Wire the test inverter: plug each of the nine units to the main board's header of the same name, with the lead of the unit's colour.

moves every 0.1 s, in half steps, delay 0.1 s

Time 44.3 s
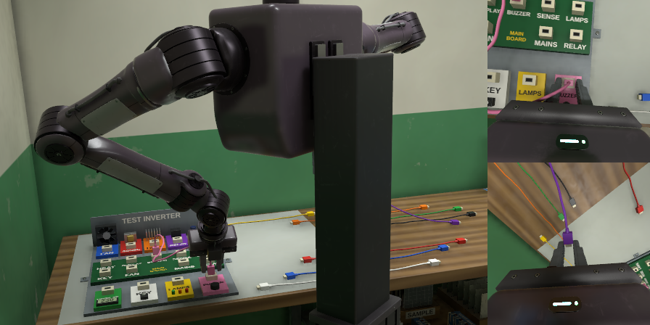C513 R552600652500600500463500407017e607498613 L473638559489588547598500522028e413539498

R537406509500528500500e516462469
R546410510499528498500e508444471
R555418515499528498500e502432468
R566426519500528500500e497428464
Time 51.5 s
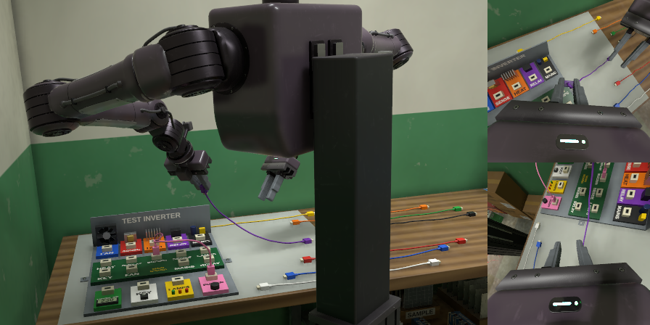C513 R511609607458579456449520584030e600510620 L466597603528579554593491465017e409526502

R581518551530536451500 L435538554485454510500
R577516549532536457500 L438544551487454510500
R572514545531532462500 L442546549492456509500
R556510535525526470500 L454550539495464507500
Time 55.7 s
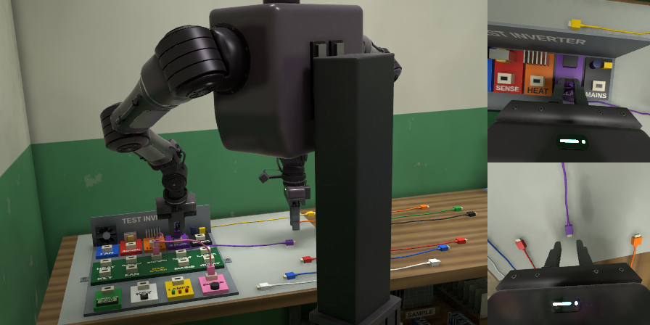C513 R531635620500600500494500600030e592523623 L443638624491591540597500522017e436542530

L500528497492500499500
L500526497
L500516497
L502506496e505494506
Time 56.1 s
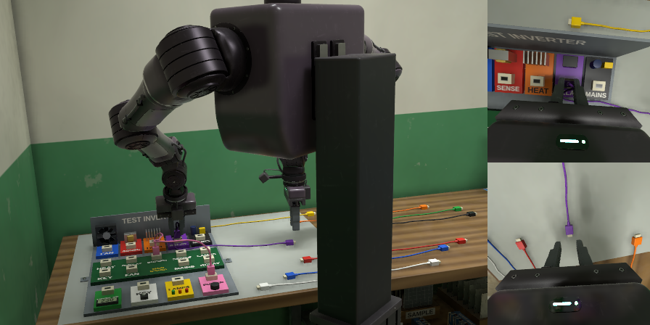C513 R531635620500600500494500600030e592524623 L443638624491593536597501522017e438541532

L502504496
hold
hold
hold
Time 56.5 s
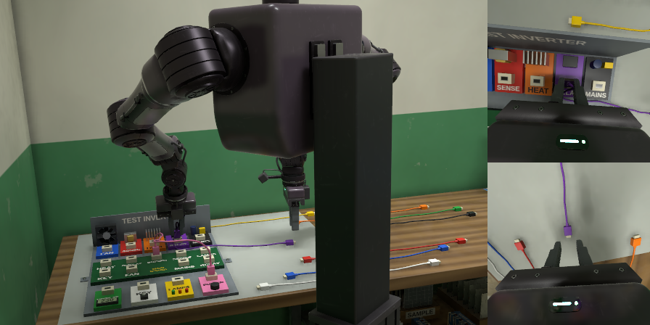C513 R530636620500600500494500600030e592524623 L443638624491593535597501522017e438540533

L502494496
L502484496
L502476496
L502468496
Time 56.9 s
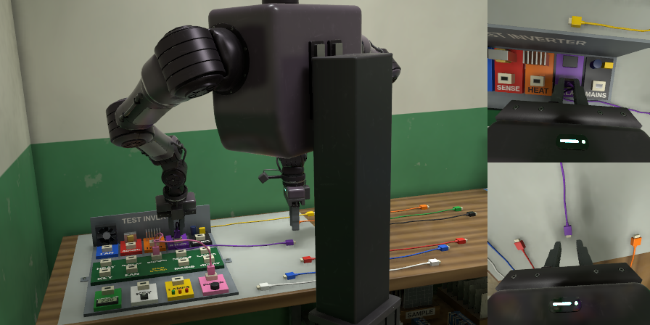C513 R530636621500600499494501600030e592523623 L443638624492593534597501522017e437540532

hold
L502472496
hold
hold
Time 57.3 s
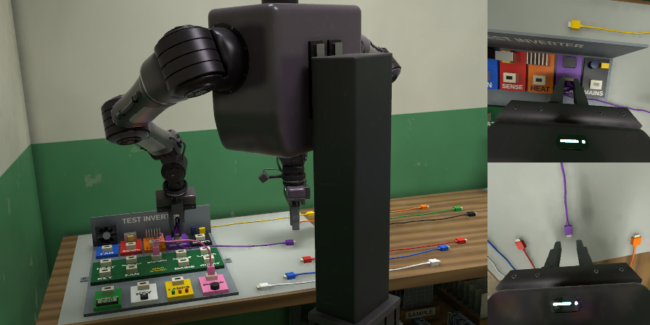C513 R531635620500600500494500600030e592523623 L443633624491593535597501522017e435538532

hold
hold
hold
hold
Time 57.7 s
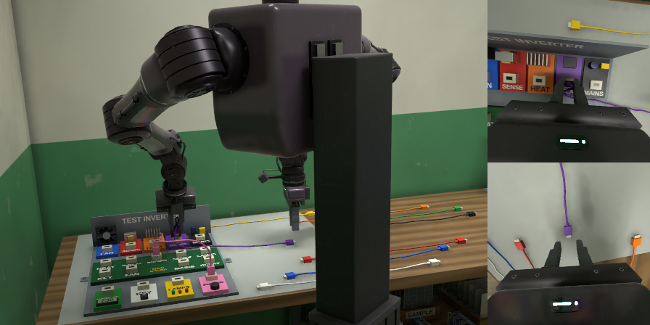C513 R530636621500600499494501600030e592523623 L443634624492593534597501522017e436538532

hold
hold
L500500497507502502500
L502502496515502503500
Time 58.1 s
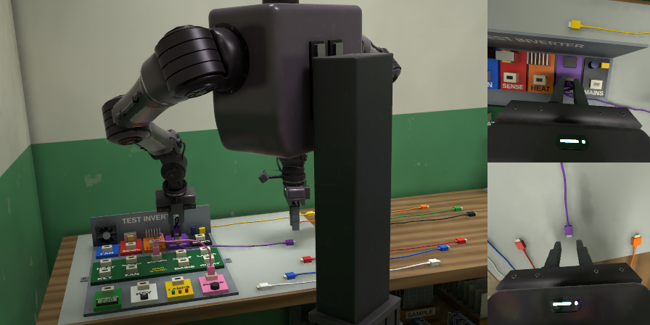C513 R530636620500600500494500600030e592523623 L443634624491593535597501522017e435538532

L501502494521500504500
L501502492522500505500
L501502492518500504500
L501502494512500503500
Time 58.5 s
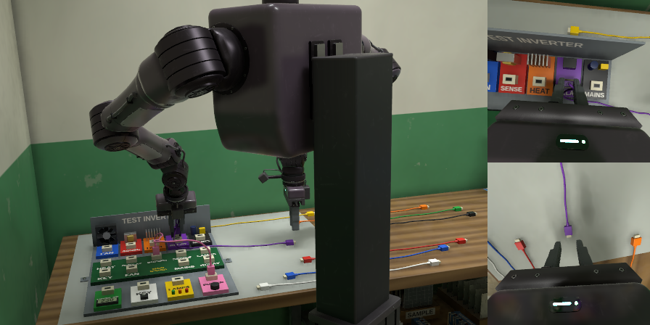C513 R530636620500600500494500600030e592523623 L443634624489587547598501522017e429541525

L502504499
L500508497
L500510497
L500512497
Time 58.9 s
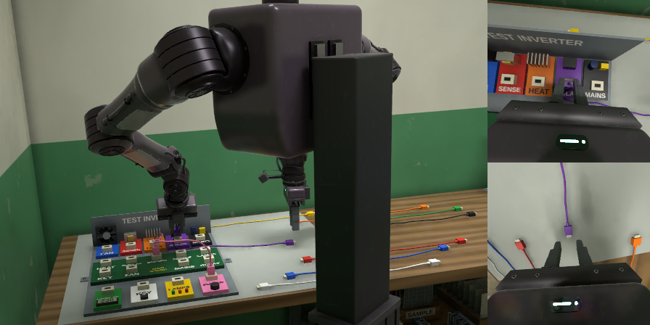C513 R530636620500600500494500600030e592523623 L443636623487585552598501522017e428542523

L500516497
L499520496
L499526496
L500532497
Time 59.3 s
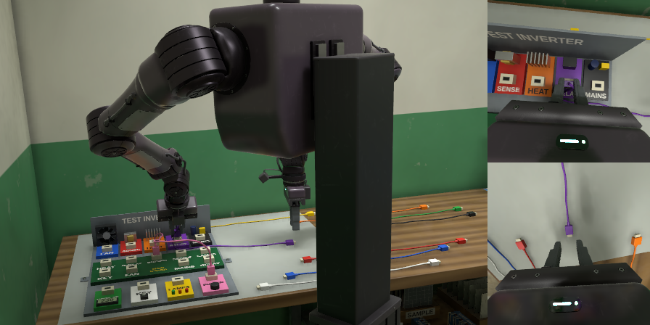C513 R531635620500600500494500600030e592523623 L443636623487584553598501522017e429543523

hold
hold
L501512494
L501504494e499494506
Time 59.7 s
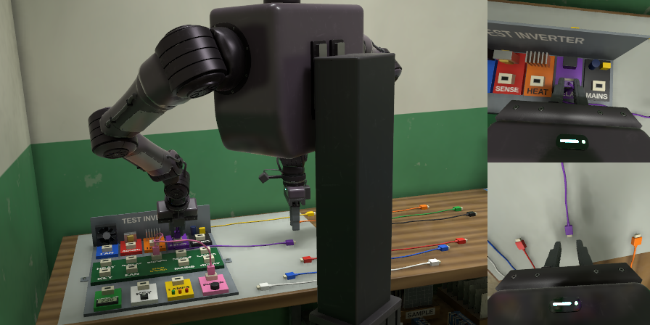C513 R530636620500600500494500600030e592524623 L443638623487584553597501522017e430543523

L502502496
L502500496
hold
hold
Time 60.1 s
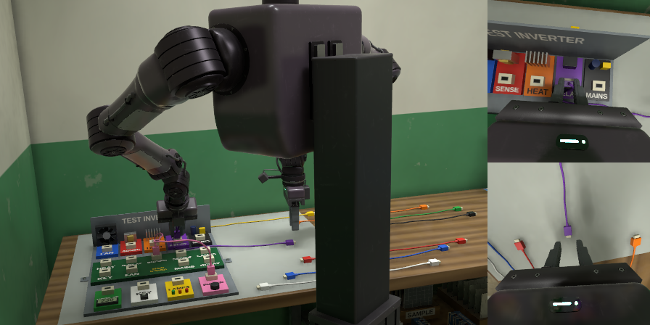C513 R530636620500600500494500600030e592524623 L443638623487585552598501522017e429542523

R500518497502498499500 L502500496500500500511
R500538497e484520505 L500498497
R500550497500498500500e481524505
R499548498
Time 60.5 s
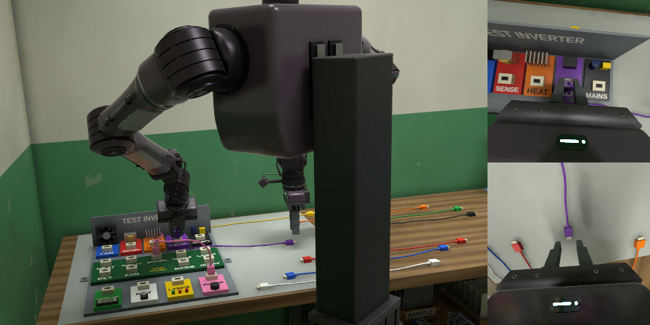C513 R530640620501600500493500600030e591526624 L443638623487585552597501522017e429542523

R501534494
R502516496500500500470
L500498497
hold
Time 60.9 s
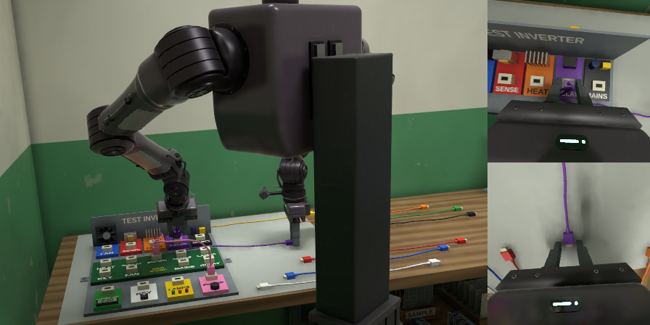C513 R530648620500600500492500600030e588530624 L443638623487585552598501522028e429542523

hold
hold
hold
R500496497 L501494494
R500476497500498500500 L503478485
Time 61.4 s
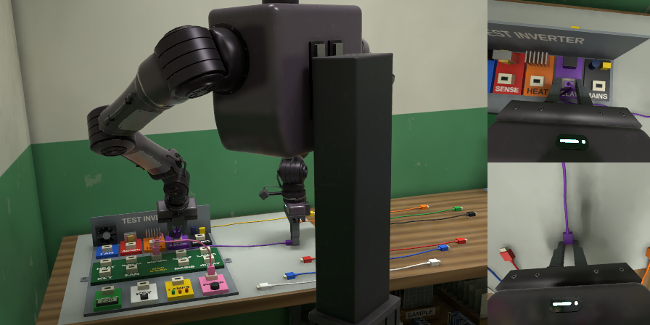C513 R530648620500600500492500600017e588530624 L443638623487585552598501522028e429542523

R496454495497494502500 L506456472500500500506
R482438484483482508500 L507432464
R469428474471466512500 L509414460e457464468
R460424468464456518500 L515406458502502499500e460462468
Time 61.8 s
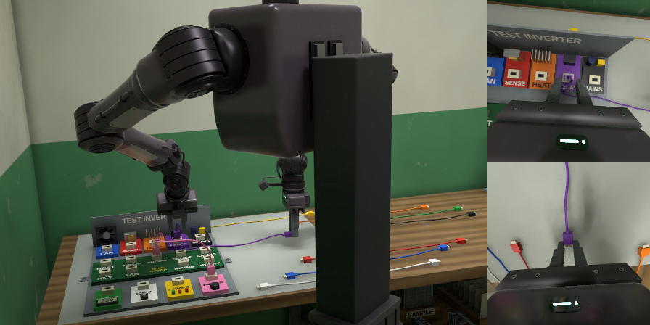C513 R529639619498600494485505599017e591525624 L444629618487585552598501522028e423539518

R454428468459454525500 L521406455503506500500e463464466
R450434466460454529500 L533412451506512498500e463464460
R446440461460454534500 L546418446509516495500
R438450457463456537500 L557426440510520497500
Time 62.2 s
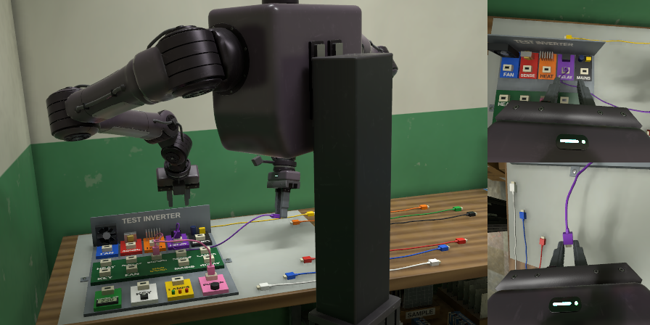C513 R519623612487592463450526582017e590522625 L449608609491583555598500517034e413530510

R430460453464460541500 L563432438513524497500
R426466451463462544500 L563434438516526498500e479478448
R427468453466464547500 L566436438516524498500e480480449
R430470456469470548500 L575452441519524498500e488494453
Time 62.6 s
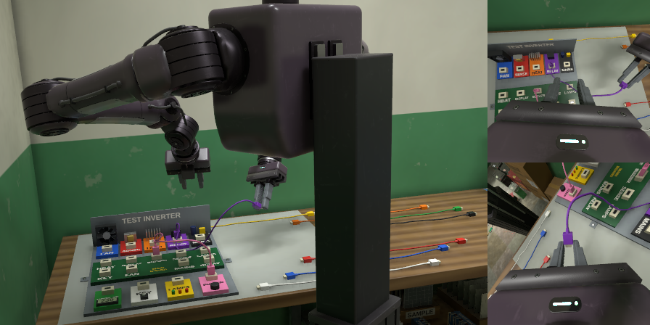C513 R504614603478571433419525553017e581528628 L462592596502577563600497500034e407525497

R436472461472476545500 L583472444519526498500e494512457
R452476469479482535500 L590504452520526500500e504534466
R467482478486486524500 L588532463520522500500e511548479
R484490487493492513500 L566544481517516499500e515546493
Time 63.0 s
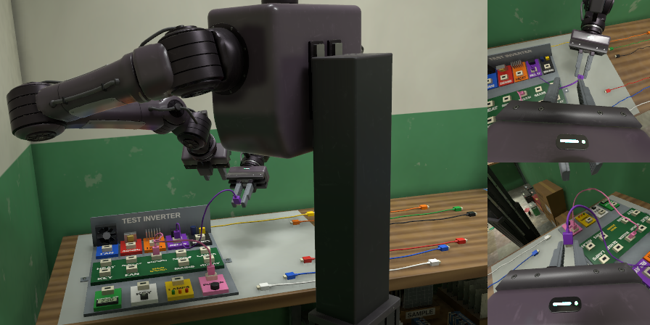C513 R490608595473547416406505533017e569536629 L480587584516568572598498480034e406528488

R495498494497498505500 L540546502513514500500
L507540525508508501500
L485532540
L484528538
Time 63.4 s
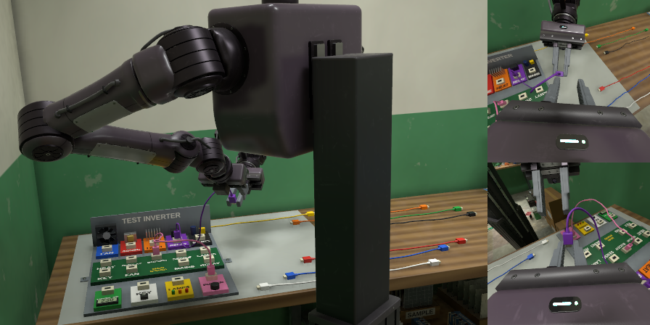C513 R487607594473542413404500529017e566537629 L490596584523560576596500471034e409536489

R500498497 L494522531
L498512517
hold
hold
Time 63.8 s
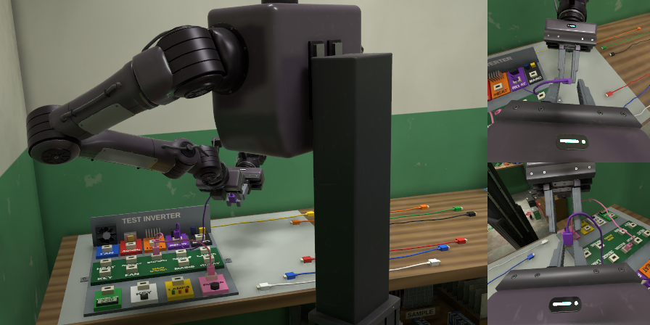C513 R487607594473542413404500529017e566537629 L487601592524560576596500471034e411538493

hold
hold
hold
L499504506497504500500
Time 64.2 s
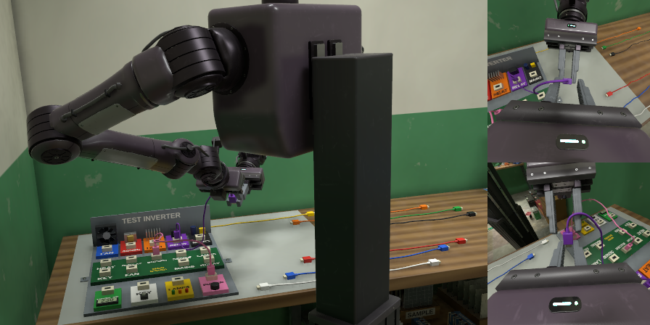C513 R487607594473542413404500529017e566537629 L487601592523560576596500471034e411538493

L500508510493506501466
L499506506494504502500
hold
hold
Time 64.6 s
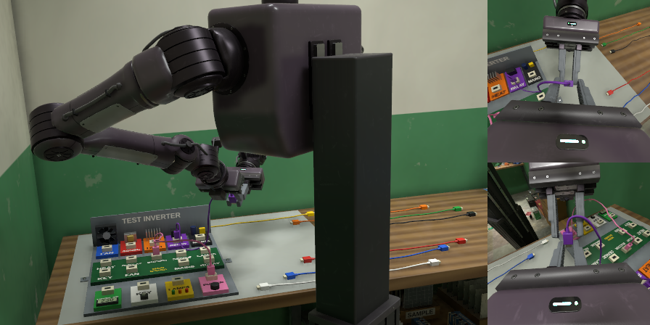C513 R487607594473542413404500529017e566537629 L487602594525563573595500468034e411537495

hold
hold
hold
hold
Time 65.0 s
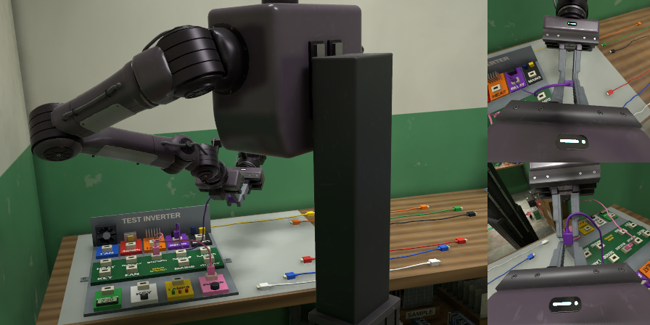C513 R487607594473542413404500529017e566537629 L487602593525563573595500468017e411537495

R500498497500500500513
hold
hold
hold
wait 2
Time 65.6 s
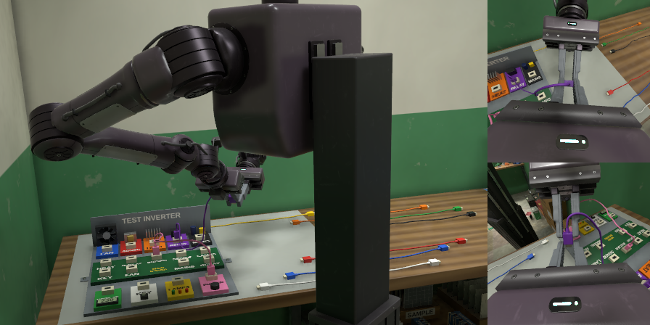C513 R487607594473542413404500529025e566537629 L487602593525563573595500468017e411537495

R503498500 L499498496
R508490514 L492486483499498498500e491484492
R518484532505498503500e497476512 L483474472494494499500
R537496540518488514500e505456516 L469474474484484500500
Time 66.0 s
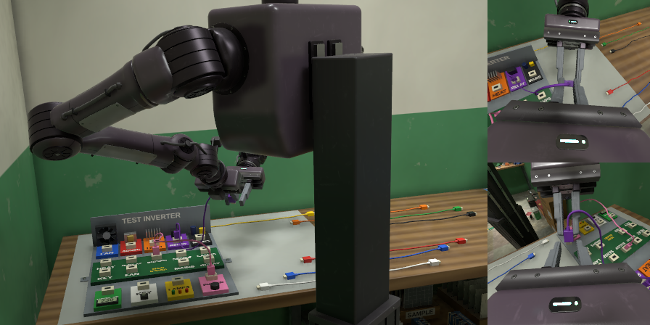C513 R488606596473542413404500529030e566536629 L486601592525563573595499468017e410536494

R555512541530478525500 L457484481473474498500
R567524539539470533500 L455506485470466501500
R573530537543466535500 L459528487470462504500
R573532534543464535500 L463544489470460504500e525518554
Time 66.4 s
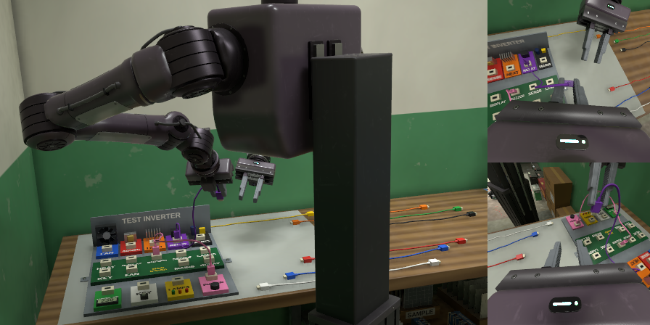C513 R499608605478555420403479512030e572528631 L478599588513575565599495487017e409532495

R572532533542462533500 L467552488472460504500e529522556
R572530533542458531500 L474558490479468506500
R571530535541456529500 L483564491487478506500
R571530535541454526500 L489564493492486503500
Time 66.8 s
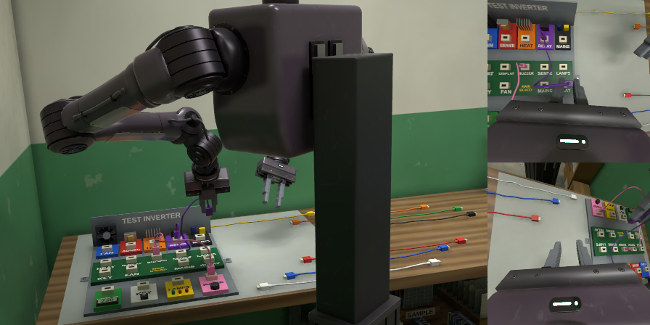C513 R516616613482574435414457474030e583521629 L471610586494587550599498515017e414537505

R573530534540450522500 L495562494
R571528535539448520500 L499558496500498500500e507510502
R570528534536450517500 L499556496e507508505
R562524530530454512500 L500550497e507508505
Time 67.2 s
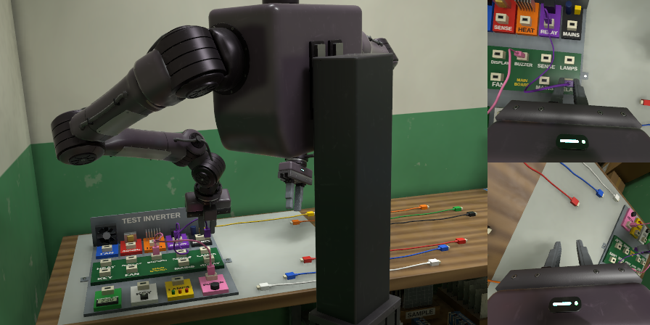C513 R532623622488588455441457432030e592516625 L469625585489588546597500522017e417542506

R551520526526460507500 L502540499
R536514520519470505500 L500520497
R526508510512480503500 L499506496
R514502504507490502500
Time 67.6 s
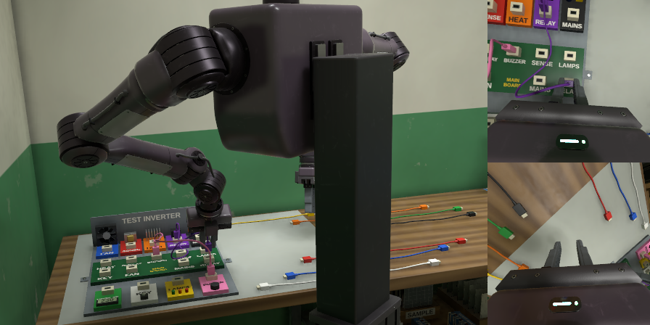C513 R543628628493595470468470410030e597512622 L469633585489588546598500522017e419544507

R504500499
hold
hold
R514502504507490499500 L500504497
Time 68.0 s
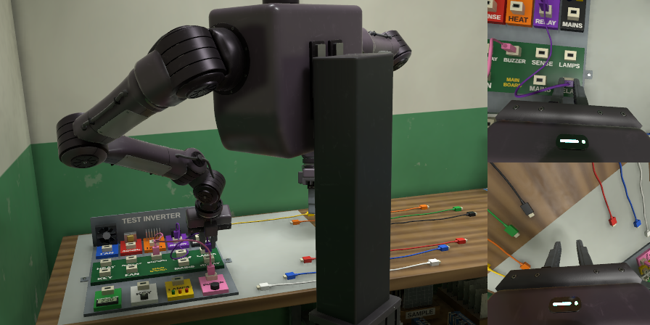C513 R545628629494596473472472408030e598512621 L469633585489588546598500522017e419544507

R531506514514478502500 L500510497497500500500
R545508521520468502500 L502512496
R552512528525460503500 L503510498
R554518526524456501500 L500510497
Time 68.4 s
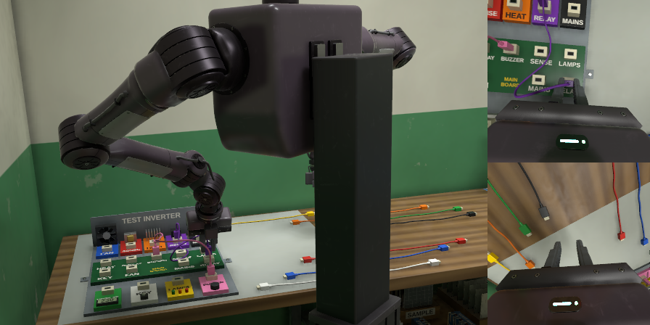C513 R552630634497599483491483402030e601510619 L469636585490589544598500522017e419545507

R549522523522460498500 L500512497
R536518520519468498500 L500518497
R525514516514478499500 L499524498
R515508509507488499500 L499530498
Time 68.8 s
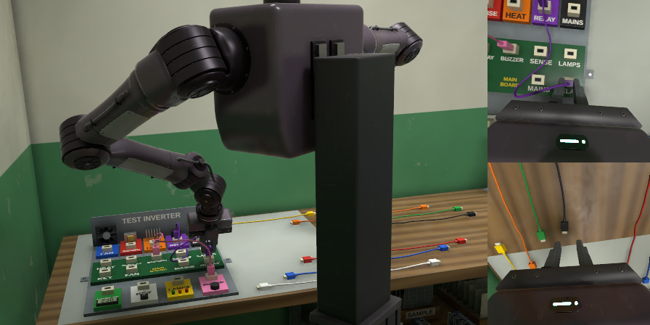C513 R562635638500600499519499402030e603507617 L469636585489588546597501522017e420545507

R504502505502496499500 L499536498
hold
L499534496
L501524494
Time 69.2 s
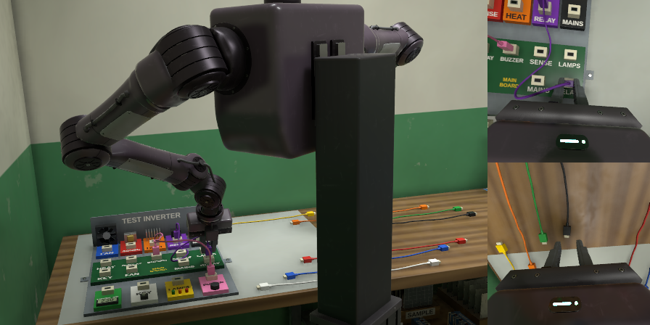C513 R563636639500600500522500402030e604507617 L469636586489588547597500523017e420545507

L501514494
L501512494497502500500
Le502498506
hold
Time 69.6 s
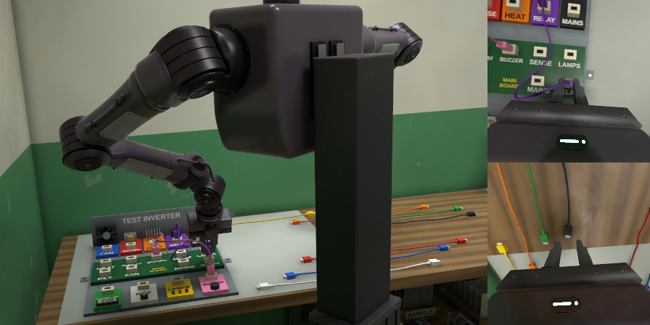C513 R563636640500600500522500402030e604507617 L469636586489588546598500522017e420546507

hold
L501504494
L500498497
L502496499500500500500
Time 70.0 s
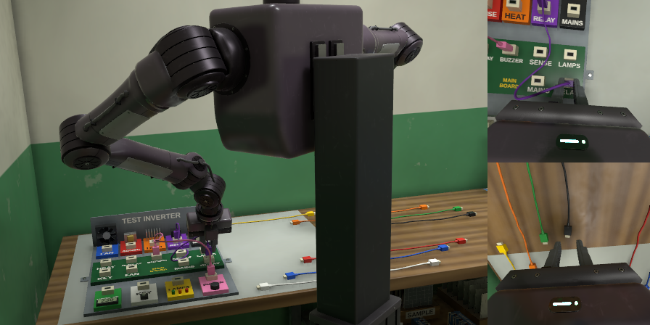C513 R563636640500600500522500402030e604507616 L469636586490588545598500522017e419545507

L500494500504500502500
L500500497
L500506497503500500500
L500510497
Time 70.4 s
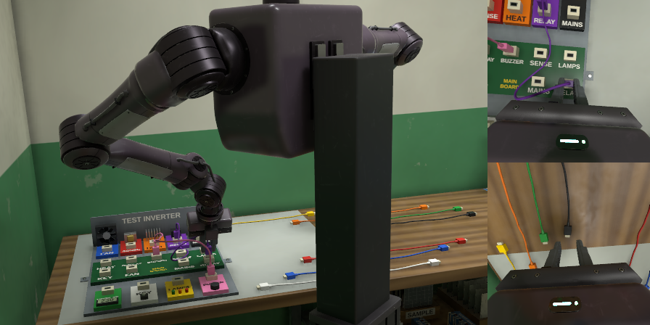C513 R563635639500600500522500402030e604507616 L469636586489588547598501522017e419545507

L500514497
L499518498
L499524498
L499528498
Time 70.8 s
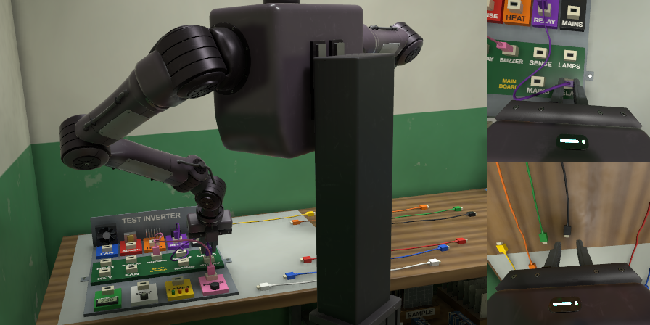C513 R563635639500600500522500402030e604507616 L469637586489587548597501522017e420545507

L500530497
L500526497
L500522497
L500514497e503500508
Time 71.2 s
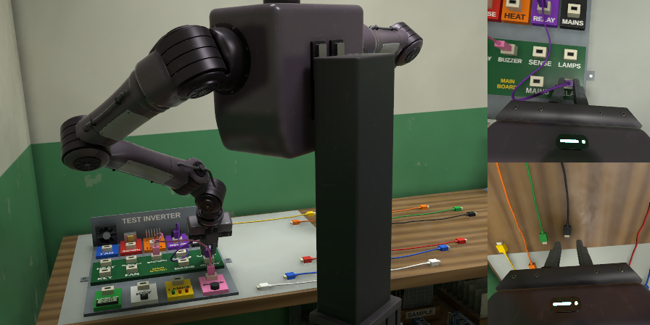C513 R563635639500600500522500402030e604507617 L469638586489587548597501522017e420545507

L500504497e501496507
L500502497
hold
hold
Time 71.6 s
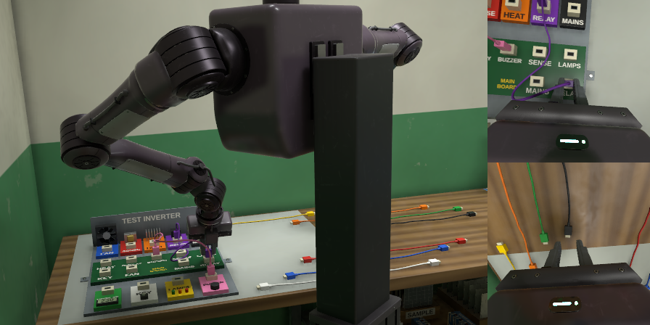C513 R563636640500600500522500402030e604507616 L469638586489587547598500522017e420545508

hold
R500510497500508500500 L500500497500500500511
R500524500500516500500 L500498497
R498534501500518500500
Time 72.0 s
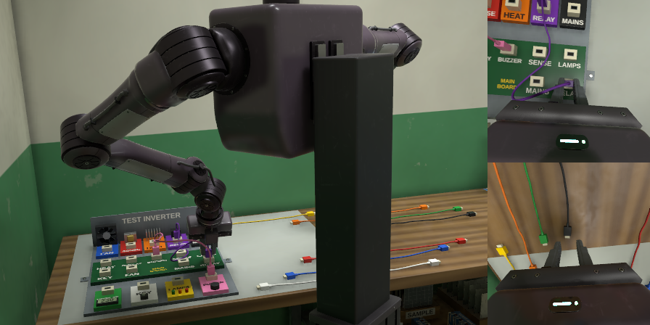C513 R563637640500600500518500402030e604508617 L469638586489587547598501522017e420545508

R500540500500516500500
R502536499501510502500
R502528499
R500518497
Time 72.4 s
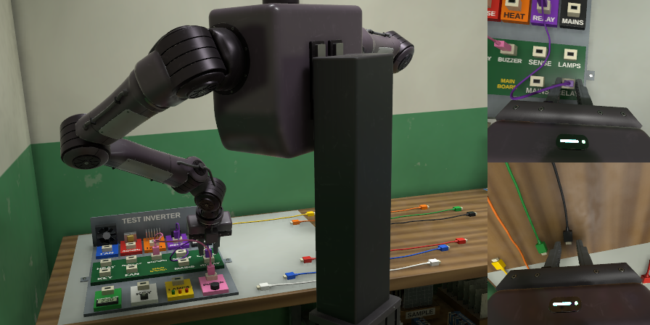C513 R563646640500600500508500400030e600512620 L469638586489588547598501522028e420545508

R500510497500500500470
R500504497
R500500497
hold
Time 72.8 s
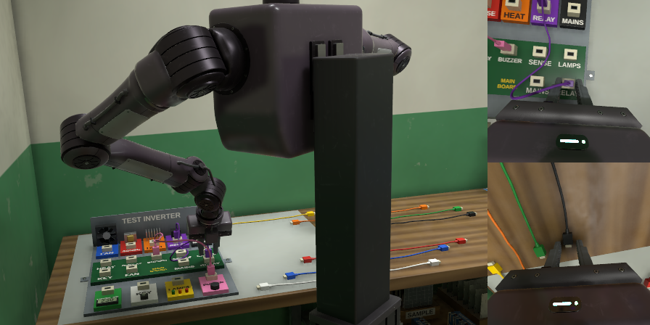C513 R563648640500600500508500400030e598514621 L469638586489588547598501522028e420545508

hold
hold
R500496497 L500498497
R500476497500502500500 L501486492
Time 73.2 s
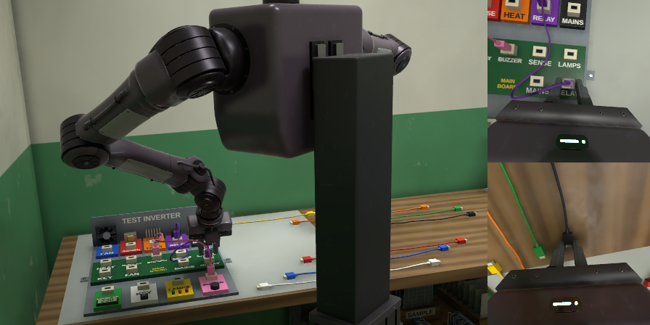C513 R563648640500600500508500400017e598514621 L469638586489588547598501522028e420545508

R495456494498506501500 L504470482500500500506
R478444482491522505500 L506456475
R461440470483540508500 L506448472
R450442463479552512500 L505438473e487488487
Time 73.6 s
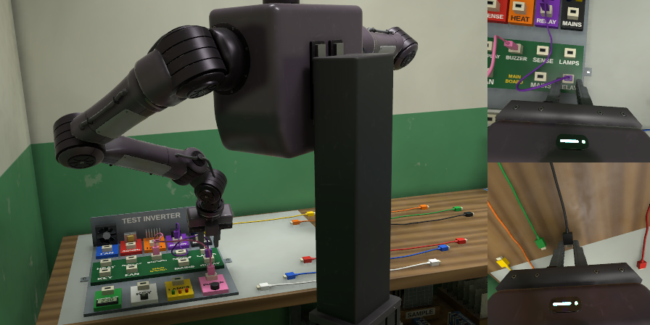C513 R560638638497600495495495400017e602510618 L470630582489588547598500522030e418544505

R445446459474556513500 L505430473e489488489
R441446457470558511500 L506426475500504500500e489488489
R441446457468558508500 L507428477502508499500e489484489
R440452456465558504500 L508436484502518496500e481474482
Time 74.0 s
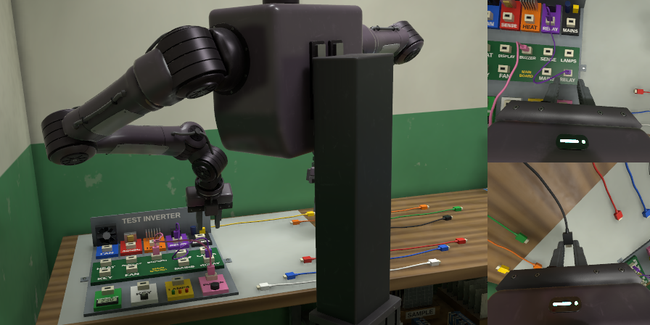C513 R547626629483596479455474415017e604506616 L471615577490587548598500520034e414541501

R437458453466556502500 L511446491505530493500e475464471
R433466451463554499500 L510456497507536492500
R432474449459554497500 L510464500509536493500
R429480449458552495500 L511468504512536493500
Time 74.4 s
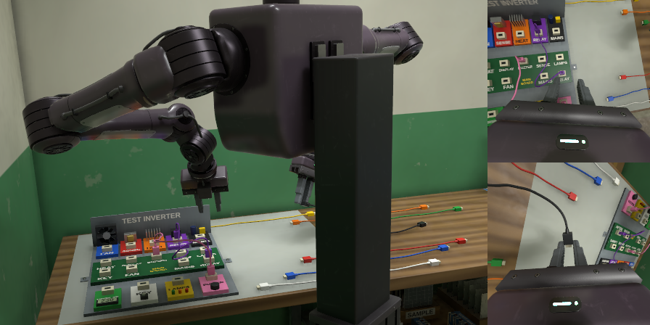C513 R533618619470588463425455451017e604506616 L473603576506585552600495497034e409534495

R429482449457550493500 L511470504512536493500
R429482449455550492500 L510468503515536493500
R429482449454548490500 L510468503518536494500
R428482447453544486500 L510470503518534494500
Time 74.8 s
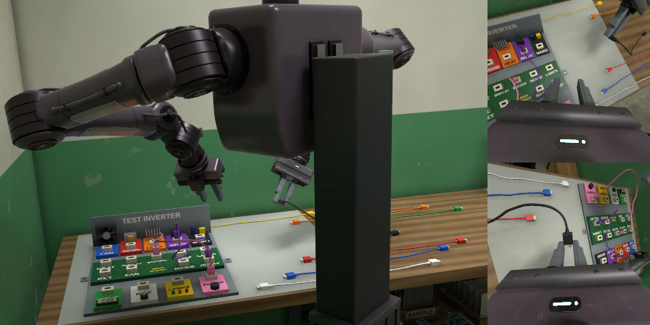C513 R517614609458575449413451500017e600510620 L476597577525579556595492469034e406530485

R428480447451542483500 L510472503521532494500e495486471
R429480449448540482500 L509480505521532494500
R432480452448536482500 L511492507521530494500
R435482457451534483500e467526516 L515506509520526497500
